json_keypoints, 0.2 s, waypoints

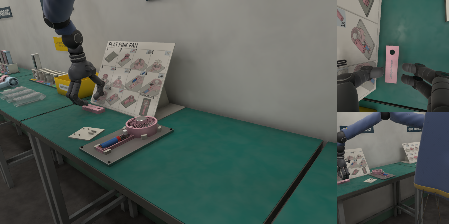R 828 223 43, 10 -1 -100, -99 12 -10, 40, tips 0 -32 159, 15 30 160, -15 31 160. Base. Camera 148 -634 376, 77 52 -36, 54 -84 -7
{"arm": {"points": [816.1, 224.4, 162.1, 857.2, 220.0, 45.5, 798.0, 226.9, 39.8], "thumb": [0.0, -32.0, 158.6], "index": [15.2, 30.3, 159.9], "middle": [-15.2, 30.6, 159.8]}, "base": [0.0, 0.0, 0.000]}

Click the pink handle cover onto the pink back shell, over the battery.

{"arm": {"points": [818.1, 223.6, 151.7, 858.3, 218.9, 35.0, 800.9, 225.6, 29.5], "thumb": [0.0, -30.0, 158.1], "index": [15.2, 28.8, 159.4], "middle": [-15.2, 30.6, 159.6]}}
